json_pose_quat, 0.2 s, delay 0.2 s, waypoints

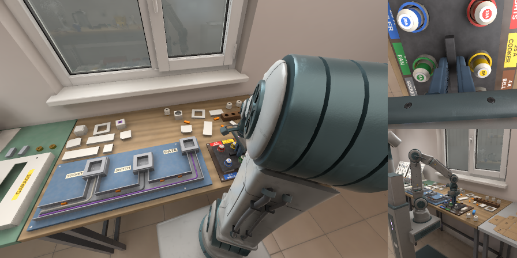R 293 -174 46, 0 0 -100, 100 -7 0, 11. Base. Camera 1 124 550, 68 -22 -70, -31 -95 0
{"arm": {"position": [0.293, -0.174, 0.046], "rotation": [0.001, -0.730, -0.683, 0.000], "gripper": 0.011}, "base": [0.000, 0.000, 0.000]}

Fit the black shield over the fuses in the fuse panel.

{"arm": {"position": [0.292, -0.174, 0.045], "rotation": [0.001, -0.730, -0.683, 0.001], "gripper": 0.020}}
